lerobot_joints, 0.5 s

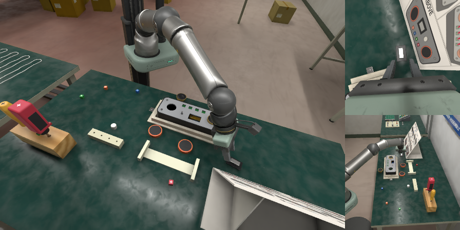R joints 13 64 13 46 3 50 -37, 828 -52 48, 38 19 -91, 45 -89 0, 38. Torso joints 440. Base. Camera 933 -393 550, -53 38 -76, 52 85 6
{"j1.pos": 12.7, "j2.pos": 64.5, "j3.pos": 13.4, "j4.pos": 45.6, "j5.pos": 2.9, "j6.pos": 49.7, "j7.pos": -37.2, "grip.pos": 34, "t1.pos": 440.0, "forward.pos": 0.0, "left.pos": 0.0, "turn_left.pos": 0.0}

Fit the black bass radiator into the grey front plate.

{"j1.pos": 12.4, "j2.pos": 67.5, "j3.pos": 14.6, "j4.pos": 42.1, "j5.pos": 3.5, "j6.pos": 48.5, "j7.pos": -38.3, "grip.pos": 34, "t1.pos": 439.9, "forward.pos": 0.0, "left.pos": 0.0, "turn_left.pos": 0.0}
